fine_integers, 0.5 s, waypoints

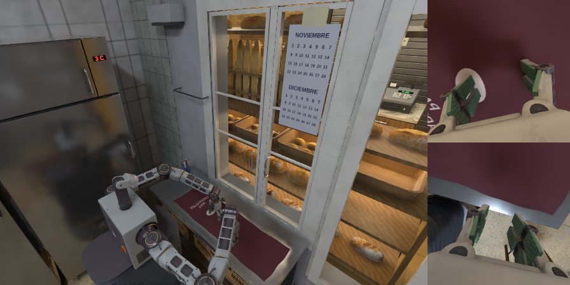R 429 -423 779, 0 0 -100, 0 -100 0, 49. L 594 -113 611, 0 0 -100, 0 -100 0, 90. Camera -208 -1002 1944, 59 64 -50, 72 -69 -4
42887,-42318,77858,-31367,-31,8,4946,59379,-11334,61094,-31410,-53,24,9038

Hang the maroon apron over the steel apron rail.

42889,-42338,77849,-31363,-32,4,4945,59365,-11273,61542,-31405,-54,33,7104
